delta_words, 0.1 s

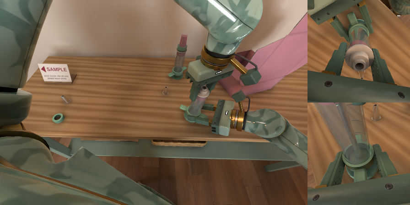R 148 405 249, -81 38 44, 47 0 88, 49. L 144 310 253, 2 100 -1, -92 1 -39, 41. Base. Head 29 54. Camera 435, 0 81 58, 100 0 0

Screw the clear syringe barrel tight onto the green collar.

R right 0 tipaway 0 close 10 L near 1 tipaway 0 close 40 E499500
